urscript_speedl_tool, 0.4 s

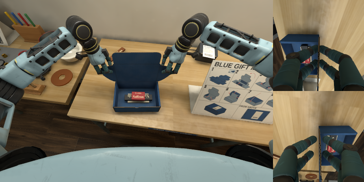R 149 447 375, -21 98 -1, 1 0 -100, 11, tips 19 -11 131, 19 16 131, -19 16 131, -19 -19 131. L -144 451 369, 21 98 0, -1 1 100, 0, tips 18 7 130, 19 -5 131, -19 -6 131, -19 6 131. Base. Head 0 60. Camera 631, 0 87 49, 100 0 0

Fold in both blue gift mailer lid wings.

speedl(in_tool([-0.003, 0.011, -0.001, 0.06, 0.00, 0.26]), a=5) # right
rq_move(255) # right
set_thumb([0.000, 0.011, 0.000]) # right
set_index([0.000, -0.014, 0.000]) # right
set_middle([0.000, -0.014, 0.000]) # right
set_ring([0.000, 0.004, 0.000]) # right
speedl(in_tool([0.000, -0.010, 0.000, -0.05, -0.01, -0.25]), a=5) # left
rq_move(255) # left
set_thumb([0.000, 0.000, 0.000]) # left
set_index([0.000, 0.000, 0.003]) # left
set_middle([0.000, 0.000, 0.000]) # left
set_ring([0.000, 0.000, 0.000]) # left
set_base([0.000, 0.000, 0.000])
set_head([0.00, 0.00])
